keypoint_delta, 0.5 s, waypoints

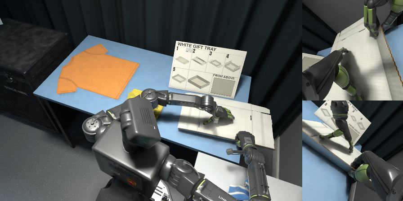R 478 1058 585, 5 93 36, 15 -37 92, 0, tips 15 40 124, 20 53 125, 4 52 126, -13 51 122, -27 50 109. L 403 1086 716, -1 100 1, -98 0 -19, 96, tips 15 36 106, 20 -131 107, 4 -147 108, -13 -131 104, -31 -125 83. Base. Camera 1892, 1 78 63, 100 -1 0

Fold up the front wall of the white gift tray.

R479499479504501500507501499t502520492i500490496m500495497r500498500l500500500 L490499491499501509502500488t499500500i501501501m500500500r500500500l500500500 B500500500
